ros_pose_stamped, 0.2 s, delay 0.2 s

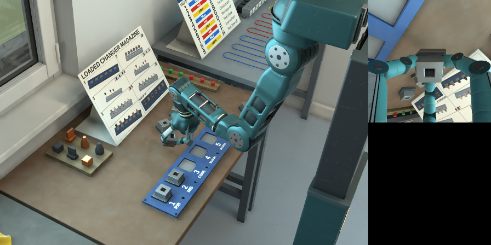R 465 -113 77, 44 -6 -89, 89 17 43, 39, tips 0 -29 152, 25 15 151, -22 13 150. Base. Camera -181 1100 1264, 34 -69 -63, -88 -48 5
pose: {position: {x: 0.4645, y: -0.1130, z: 0.0775}, orientation: {x: 0.632, y: 0.740, z: 0.126, w: 0.192}}
gripper: {position: 0.0393}
thumb: {thumb_x: 0.0000, thumb_y: -0.0290, thumb_z: 0.1517}
index: {index_x: 0.0252, index_y: 0.0145, index_z: 0.1514}
middle: {middle_x: -0.0223, middle_y: 0.0129, middle_z: 0.1503}
base: {forward: 0.0000, left: 0.0000, turn_left: 0.000}

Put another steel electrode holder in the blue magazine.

pose: {position: {x: 0.4191, y: -0.1459, z: 0.0810}, orientation: {x: 0.409, y: 0.905, z: 0.054, w: 0.105}}
gripper: {position: 0.0245}
thumb: {thumb_x: 0.0000, thumb_y: -0.0074, thumb_z: 0.1419}
index: {index_x: 0.0012, index_y: -0.0034, index_z: 0.1374}
middle: {middle_x: -0.0028, middle_y: 0.0012, middle_z: 0.1396}
